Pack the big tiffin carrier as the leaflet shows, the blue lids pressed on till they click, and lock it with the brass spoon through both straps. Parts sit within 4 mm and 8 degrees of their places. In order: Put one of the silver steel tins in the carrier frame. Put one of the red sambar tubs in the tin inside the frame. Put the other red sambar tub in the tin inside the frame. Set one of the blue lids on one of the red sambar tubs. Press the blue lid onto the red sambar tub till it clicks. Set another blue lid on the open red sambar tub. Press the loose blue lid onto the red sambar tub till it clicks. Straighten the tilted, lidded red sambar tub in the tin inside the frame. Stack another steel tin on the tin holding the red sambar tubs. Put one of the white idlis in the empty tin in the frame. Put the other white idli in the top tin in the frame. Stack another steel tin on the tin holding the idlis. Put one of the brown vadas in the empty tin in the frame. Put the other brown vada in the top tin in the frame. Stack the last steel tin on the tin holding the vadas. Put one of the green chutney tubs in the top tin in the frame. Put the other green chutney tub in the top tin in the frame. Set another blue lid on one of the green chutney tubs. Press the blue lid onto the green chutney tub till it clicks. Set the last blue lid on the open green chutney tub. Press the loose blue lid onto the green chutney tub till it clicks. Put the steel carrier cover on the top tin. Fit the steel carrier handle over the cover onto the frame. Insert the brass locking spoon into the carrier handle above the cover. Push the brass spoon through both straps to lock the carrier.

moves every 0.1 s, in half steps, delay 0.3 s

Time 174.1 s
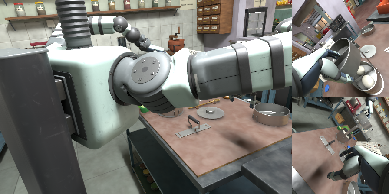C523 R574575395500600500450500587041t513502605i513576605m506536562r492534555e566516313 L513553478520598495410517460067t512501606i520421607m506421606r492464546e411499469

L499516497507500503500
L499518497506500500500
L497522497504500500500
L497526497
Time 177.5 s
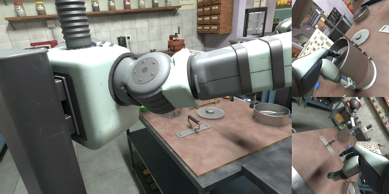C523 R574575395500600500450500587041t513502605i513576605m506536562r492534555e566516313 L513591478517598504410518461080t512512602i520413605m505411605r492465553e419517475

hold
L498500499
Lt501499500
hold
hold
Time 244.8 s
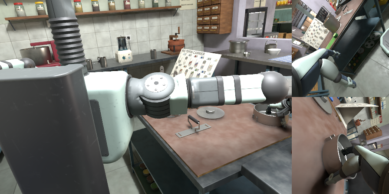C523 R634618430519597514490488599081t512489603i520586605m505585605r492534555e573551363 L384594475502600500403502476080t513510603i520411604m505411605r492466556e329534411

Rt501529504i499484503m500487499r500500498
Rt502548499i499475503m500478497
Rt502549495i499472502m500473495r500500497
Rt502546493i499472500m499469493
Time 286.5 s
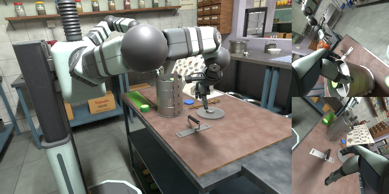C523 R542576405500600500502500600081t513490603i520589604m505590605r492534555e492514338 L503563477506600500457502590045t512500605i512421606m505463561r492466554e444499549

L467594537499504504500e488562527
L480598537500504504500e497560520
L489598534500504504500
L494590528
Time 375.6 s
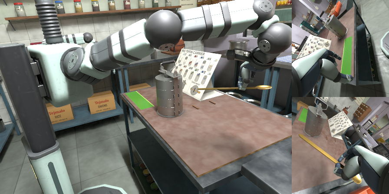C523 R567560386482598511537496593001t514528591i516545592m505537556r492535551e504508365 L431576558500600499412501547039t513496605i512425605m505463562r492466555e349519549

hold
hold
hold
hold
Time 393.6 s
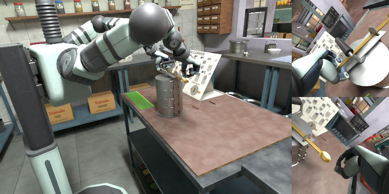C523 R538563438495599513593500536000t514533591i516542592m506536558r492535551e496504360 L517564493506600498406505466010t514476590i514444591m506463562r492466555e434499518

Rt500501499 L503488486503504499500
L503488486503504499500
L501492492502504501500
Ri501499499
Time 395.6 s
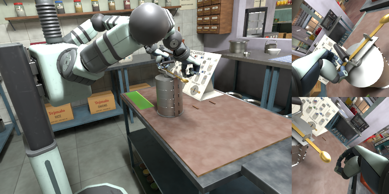C523 R538563438495599513593500536000t514533590i517542591m506537557r492535551e496504360 L517562489506600500405506470001t514472591i516454592m506463562r492466555e434497515

Lr500500498
Rt500502499
Lm500500497r500500498
hold
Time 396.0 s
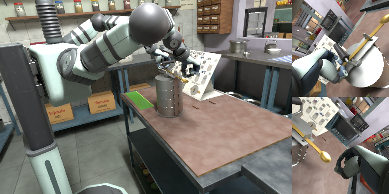C523 R538563438495599513593500536000t514533590i517542591m506537557r492535551e496504360 L517562489506600500405506470000t515471590i516454592m506463559r492466552e434497515

hold
L496502505500498500500r500499499
L496506509500496500500
L498508512500494500500
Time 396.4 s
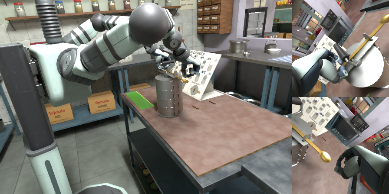C523 R538563438495599513593500536000t514533590i517542591m506537557r492535551e496504360 L517562489506600500405506470000t515471590i516454592m506463555r492466550e434497515

L497508514501494498500
L497508514501494498500m500500499r500499499
L498508512500494500500
L497506507
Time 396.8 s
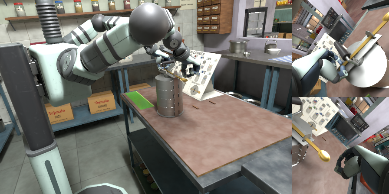C523 R538563438495599513593500536000t514533590i517542591m506537557r492535551e496504360 L517563491506600500406506467000t515471590i516454592m506463555r492465549e435498515

L497502503500498500500
hold
hold
hold
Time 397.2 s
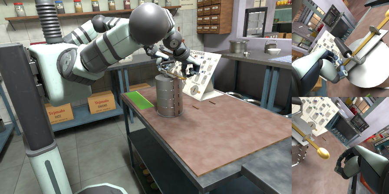C523 R538563438495599513593500536000t514533590i517542591m506537557r492535551e496504360 L517565493506600501407506464000t515471591i516454592m506463554r492464548e435499515

R496510505 L494498504
R494522511 L493498508
R493528512 L493498512
R496526511 L492500514
R496514505 L491500514
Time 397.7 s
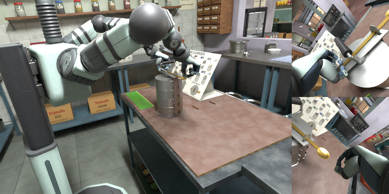C523 R538563438495599513593500536000t514533590i517542591m506537557r492535551e496504360 L517565493506600501407506463000t515471591i516454592m506463554r492464548e435499516

L491498512
R496498500 L493498506
hold
hold
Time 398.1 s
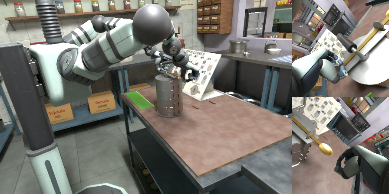C523 R537569441495599513593500536000t514533590i517542591m506537557r492535551e497504362 L516565496506600501407506463000t515471591i516454592m506463554r492464548e433499518

hold
hold
hold
hold
hold
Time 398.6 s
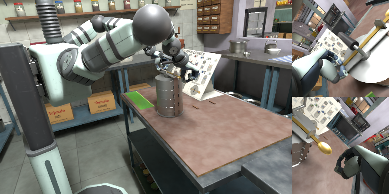C523 R537569441495599513593500536000t514533590i517542591m506537557r492535551e497504362 L516565497506600501407506463000t515471591i516454592m506463554r492464548e433499518

Lt500498499i500502499
Lt499500500i500501500
Lt500501500i500499500
hold
Lt500502500i500498500
Lt500502500i500498500
Lt500505500i499494500
Li499493500m500499503r500501504
Lt500503500m500501505
Lt501500500r500501505
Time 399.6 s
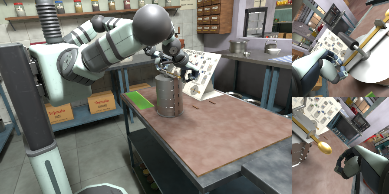C523 R537569441495599513593500536000t514533590i517542591m506537557r492535551e497504362 L515565497506600501407506463003t514473591i516452592m506463554r492464548e433499518

R494498511 L497488501t500499500m499500509r500501504
R489498524 L498466499m499499508
R487498529 L494450500500502500500m499499505r500500502
R486498525 L486448503500506500500m501500500r500500501
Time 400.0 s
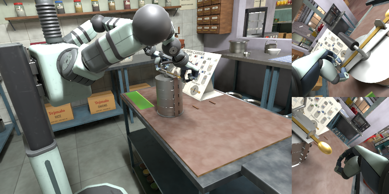C523 R537569440495599513593500536000t514533590i517542591m506537557r492535551e497504362 L515565497506600501407506463009t515477591i515446592m506464557r492465552e433498518

R487496518t500501499 L470462518500512500500m500500498
R490496515 L450486537499518502500e453500563
R492498516 L433508554497522501500
R491500518 L422524565499526502500
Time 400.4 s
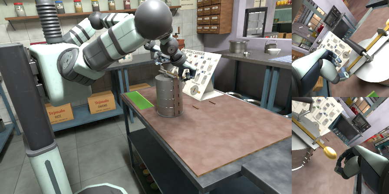C523 R535569446495599513593500536000t514533590i517542591m506537557r492535551e499501368 L515556497506600501406506465009t514476591i515445592m505463564r492466555e430494518

R492498514 L415530566499528502500
R494498504 L414526564499528502500
L413524566499528502500e403540570
L415520566499528502500e401544559
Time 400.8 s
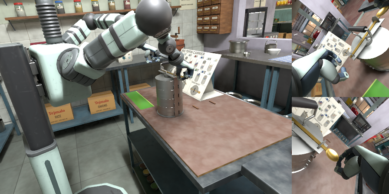C523 R534569449495599513593500536000t514533590i517542591m506537557r492535551e499499371 L501557508505600500402505481009t514476591i515445592m505463562r492466555e416495535

L415522566499528502500e400542546
L415522566499528502500e402540534
L415524566501528503500e408540523
L415526566501530503500e415542515
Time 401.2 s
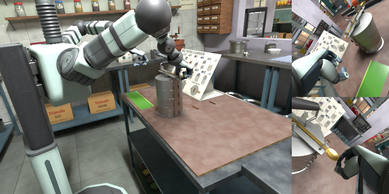C523 R533569450495599513593500536000t514533590i517542591m506537557r492535551e499499372 L483562522505600499400505502009t514476591i515445592m505463562r492466555e394503550

Rt501502499 L416524565499530502500
L416526565499528502500
L418524565501528503500
L418522565501528503500
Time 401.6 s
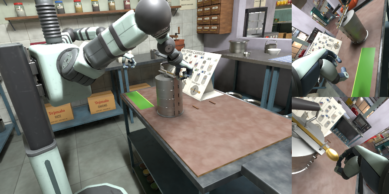C523 R533569450495599513593500536000t514533590i517542591m506537557r492535551e500499372 L467567535503600499402504521009t514476591i515445592m505463562r492466555e372512556

L426520560501526503500
L442516547502520501500
L464510527502512501500
L483504511
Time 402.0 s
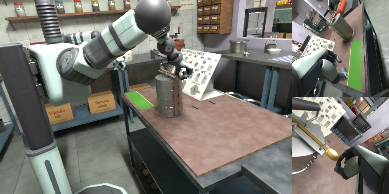C523 R533569450495599513593500536000t515533590i517542591m506537557r492535551e500499372 L446573552502600498410503544009t514476591i515445592m505463562r492466555e358518555

hold
hold
hold
hold
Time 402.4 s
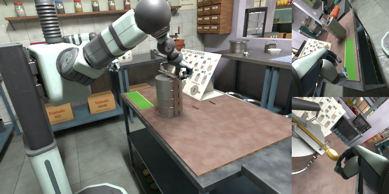C523 R533569450495599513593500536000t515533590i517542591m506537557r492535551e500499372 L438576559502600499415502553009t514476591i515445592m505463562r492466555e355520554

R499498497 L500498496
R501498496
hold
hold
hold
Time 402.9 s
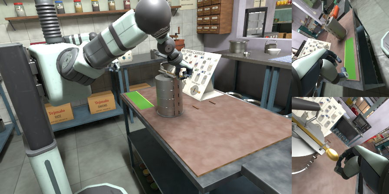C523 R533569450495599513593500536000t515533590i517542591m506537557r492535551e500499372 L438576559501600499415502553009t514476591i515445592m505463562r492466555e355520554

R506488479
R512480457500496500500
R510480450500488500500
R504486455498480499500t500502500
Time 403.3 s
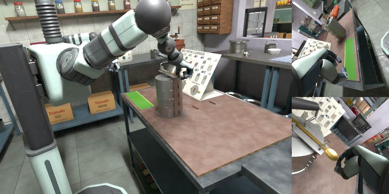C523 R534568449495599513593500536000t515533590i517542591m506537557r492535551e500499371 L438576559501600499415502553009t514476591i515445592m505463562r492466555e355520554

R495496468497472497500t500495504i499505503m500499501r500500501
R486506482497466497500t499483507i498522507m500499503r500499503
R478512490496464499500t498472507i497531507m500500505r500499504
R478514490496464499500t498476504i496527504
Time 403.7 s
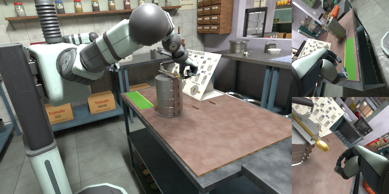C523 R536565441494599512590500544000t515533590i517542591m506537557r492535551e496504360 L438576558501600499415502553009t514476591i515445592m505463562r492466555e355520554

R480514486497464497500t499484501
R481512482499462497500i499506500
R484510481499462497500
R486508482497464497500
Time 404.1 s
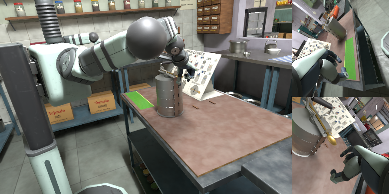C523 R532567438493599508575500566031t513510598i514570599m506537562r492534555e494511354 L438576559501600499415502553009t514476591i515445592m505463562r492466555e355520554

R487508484498464495500
R485508488500462496500
R484510492499462497500
R485510494497464497500
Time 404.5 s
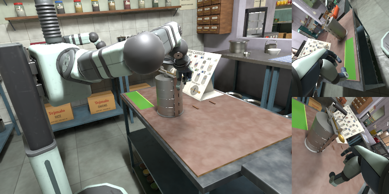C523 R528570433494600504551500586041t513503597i513576599m506537562r492534555e492518349 L438576559501600499415502553009t514476591i515445592m505463562r492466555e355520554

R483508494500464496500
R483508494500462496500
R484508492500464496500
R483510489499464497500
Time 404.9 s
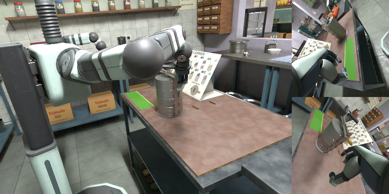C523 R525572432496600501524500597041t513503597i513576599m506537562r492534555e492520348 L438576559501600499415502553009t514476591i515445592m505463562r492466555e355520554

R482510487499464497500
R483508487500464496500
R487506489501470496500
R488506491501478498500
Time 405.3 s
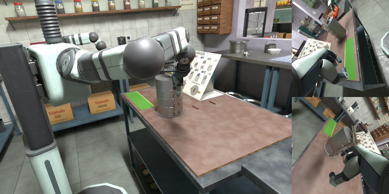C523 R522575430498600500496500600041t513503597i513576599m506537562r492534555e492520348 L438576559501600499415502553009t514476591i515445592m505463562r492466555e355520554

hold
hold
R498498499500500500500
hold
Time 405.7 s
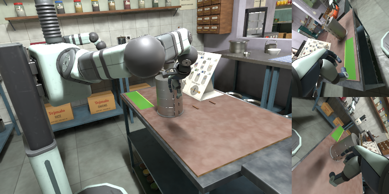C523 R520576428500600501477499597041t513503597i513576599m506537562r492534555e492520348 L438576559501600499415502553009t514476591i515445592m505463562r492466555e355520554

hold
hold
hold
hold
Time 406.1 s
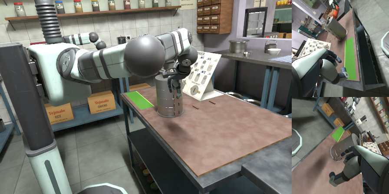C523 R519576428500600500476500597041t513503597i513576599m506537562r492534555e492519349 L438576559501600499415502553009t514476591i515445592m505463562r492466555e355520554

hold
hold
hold
hold
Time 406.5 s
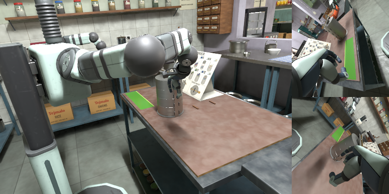C523 R520576428500600500476500597041t513503597i513576599m506537562r492534555e492519349 L438576559501600499415502553009t514476591i515445592m505463562r492466555e355520554

done
